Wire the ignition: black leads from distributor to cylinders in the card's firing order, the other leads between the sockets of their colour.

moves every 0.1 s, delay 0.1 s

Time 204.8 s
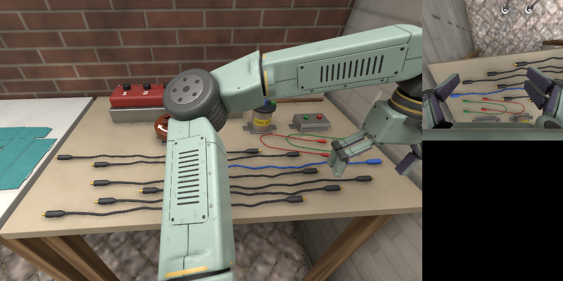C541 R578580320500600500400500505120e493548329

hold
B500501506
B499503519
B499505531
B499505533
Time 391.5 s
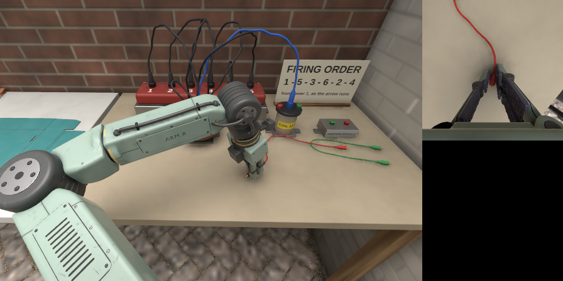C541 R529609347527594519558500419017e431570301

hold
R502499501
hold
R501500501
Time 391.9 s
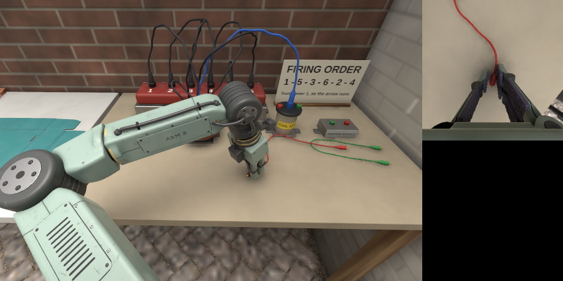C541 R529609347527594519558500419017e431570301

R500501501
R500501500500500500483
hold
hold
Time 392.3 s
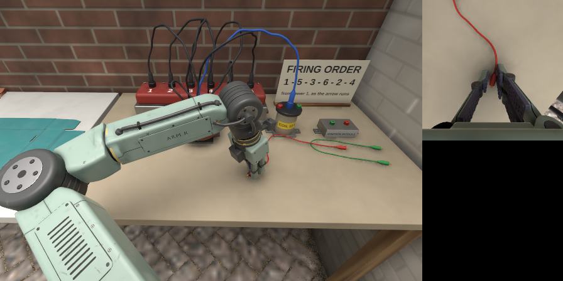C541 R529609347527594519558500419015e431570302

hold
hold
hold
hold
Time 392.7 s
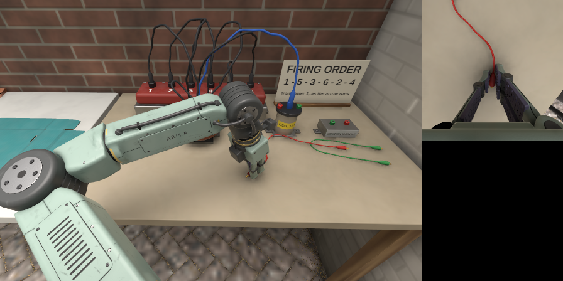C541 R529609347527594519558500419011e431570302

hold
hold
hold
R500489500503498500500
R500477501508494500500e497483493
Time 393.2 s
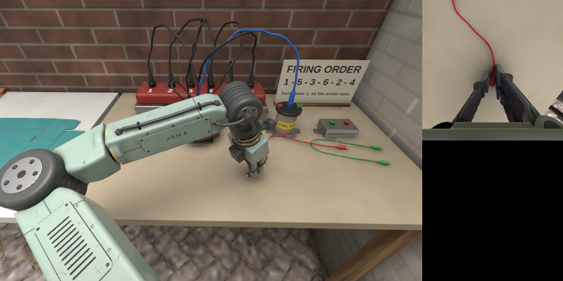C541 R529609347527594520558500419010e431570302

R500465503517488498500e494475486
R501458506525483496500e494472483
R504456512528479493500e498472487
R507459518527478490500e505475495
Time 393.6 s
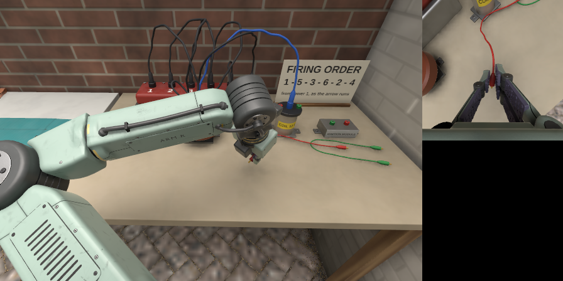C541 R529594349523584549573519434010e429561297

R509460525526477486500e510479503
R511463530524479483500
R514466535524481479500
R517471539524485476500
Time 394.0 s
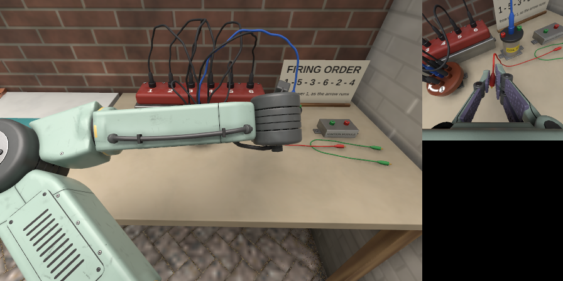C541 R534577360516555582593519469010e433552298

R521477544524493475500
R523485545522502477500
R523496542518513482500
R521505538513521488500
